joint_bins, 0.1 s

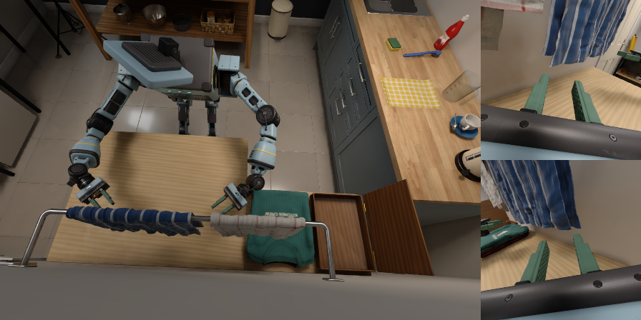R joints 98 30 -40 58 121 -42 -64, 789 -205 197, 64 77 -1, 77 -64 -1, 36. L joints 134 41 -124 61 43 39 62, 771 252 183, 65 -76 -2, -76 -65 0, 35. Torso joints 322. Base. Camera 964 329 1131, -42 1 -91, -6 100 4

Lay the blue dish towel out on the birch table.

130 125 129 122 129 124 124 78 127 126 127 124 127 132 130 80 128 128 128 128
